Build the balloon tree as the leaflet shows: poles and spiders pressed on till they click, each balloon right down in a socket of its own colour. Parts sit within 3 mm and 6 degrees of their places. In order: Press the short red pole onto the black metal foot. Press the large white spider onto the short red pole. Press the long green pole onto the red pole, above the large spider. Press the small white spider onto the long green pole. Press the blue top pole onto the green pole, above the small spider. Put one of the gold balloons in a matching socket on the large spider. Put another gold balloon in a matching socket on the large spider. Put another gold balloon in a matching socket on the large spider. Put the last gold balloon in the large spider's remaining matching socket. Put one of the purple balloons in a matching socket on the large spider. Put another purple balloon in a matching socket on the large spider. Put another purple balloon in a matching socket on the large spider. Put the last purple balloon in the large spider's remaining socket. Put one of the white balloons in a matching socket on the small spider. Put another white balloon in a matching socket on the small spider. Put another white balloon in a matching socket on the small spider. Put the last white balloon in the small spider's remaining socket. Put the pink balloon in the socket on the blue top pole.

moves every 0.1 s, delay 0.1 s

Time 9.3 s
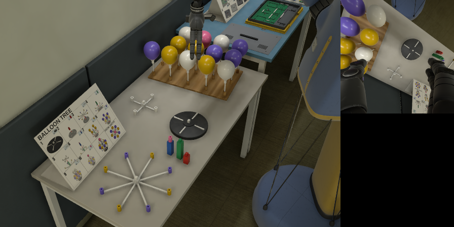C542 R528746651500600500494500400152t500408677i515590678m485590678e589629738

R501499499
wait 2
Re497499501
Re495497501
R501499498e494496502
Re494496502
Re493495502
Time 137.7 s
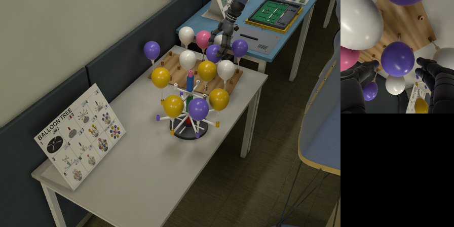C542 R560796717461591484537500407094t500440677i515556678m485558678e690672695

R501509499t500502500i500494500m500495500
R501503499t500504500i500494500m500495500
Rt500504500i500499500m500495500
Rt500499500m500495500
Rt500499500i500499500m500499500
Rt500505500i500495500m500496500
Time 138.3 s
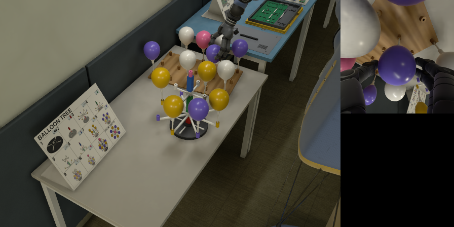C542 R561798717460591485536500407087t500443677i515553678m485553678e689673695

Rt500511500i500491500m500493500
Rt500513500i500489500m500490500
R501496499
R501492499t500513499i500488499m500489499
R500484499
R500475498
R500462498e506491500
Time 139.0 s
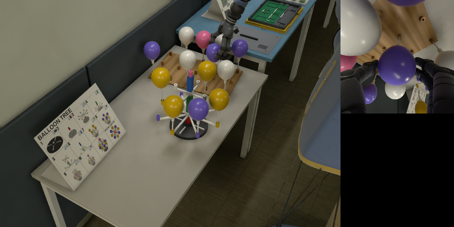C542 R561794718460591485536500407085t500444677i515552678m485552678e691672694

R500452497
R497446494500497500500
R493446488500494499500
R485449479500489499500
R479456471500486500500
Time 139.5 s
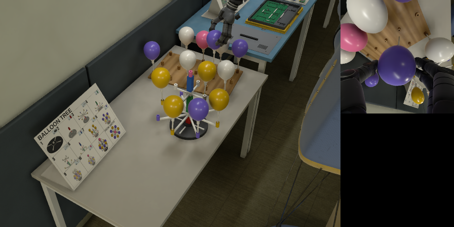C542 R558767713461591482544501410085t500444677i515552678m485552678e693667694

R474466463500484500500e473488504
R471473459500484500500e467486504
R469477456499484500500e464486504
R469480455499484500500
R469483455500484500500
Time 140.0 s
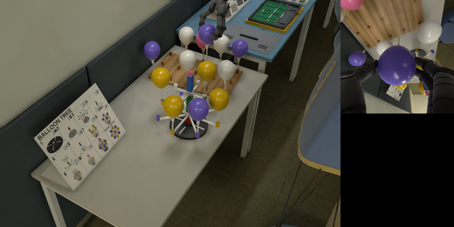C542 R542753692468590472567501426085t500444677i515552678m485552678e678660696

R469482455500485500500
R469482455500485500500
R469482455500484500500e455487498
R469482455500484500500e454483496
R469481456499485501500
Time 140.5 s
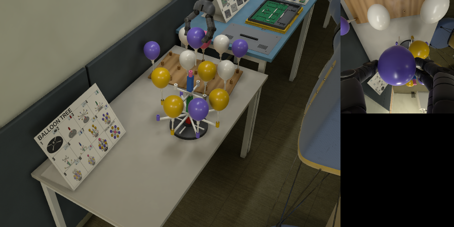C542 R526745669477591464586501448085t500444677i515552678m485552678e656653695

R469481456499485501500
R470482455500485501500
R469482455500484500500e450484488
R469482455499484500500e448483485
R468482455499485501500e449485483
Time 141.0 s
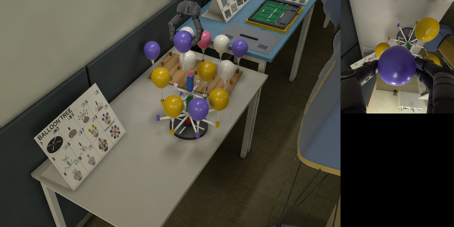C542 R509736646487590458597502474085t500444677i515552678m485552678e630644689

R469482455500485501500
R470481455500485501500
R469482455500485501500
R469486455500485500500
R469493455500485500500e446488468
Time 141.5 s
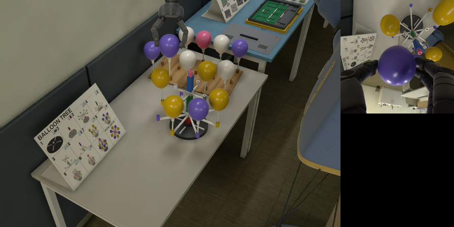C542 R492728622499590456600503502085t500444677i515552678m485552678e604636677

R472511459500485501500e450495469
R478529467499485501500
R488544480499487501500
R495551492500491501500
R500554498500496501500
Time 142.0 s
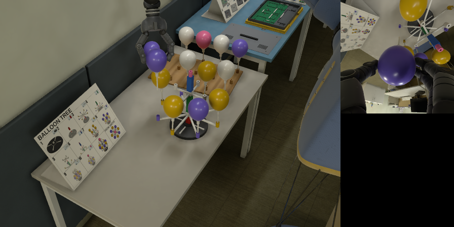C542 R482744609509589456596503527085t500444677i515552678m485552678e583640665

R501554499
R502551499
R501546498
R501535498
R500523498
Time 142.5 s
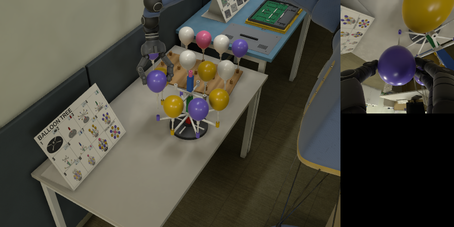C542 R483769608510589456596503528085t500444677i515552678m485552678e579655665

R501510499
hold
hold
hold
R501501499
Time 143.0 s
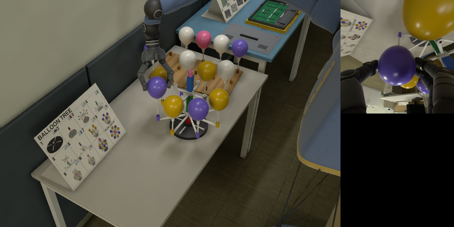C542 R483773609509589456596504527085t500444677i515552678m485552678e579657666

R501504500
R502505499
R502505497
R501505497e495501496
R501504498e494501494
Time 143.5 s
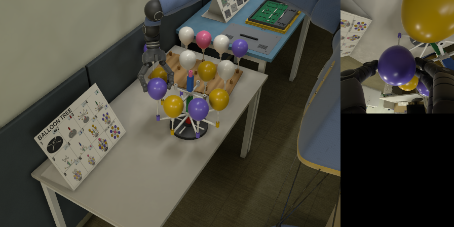C542 R483776609509589456596504528085t500444677i515552678m485552678e579658665

Re496503496
R501500499501500500500
hold
hold
R501503498
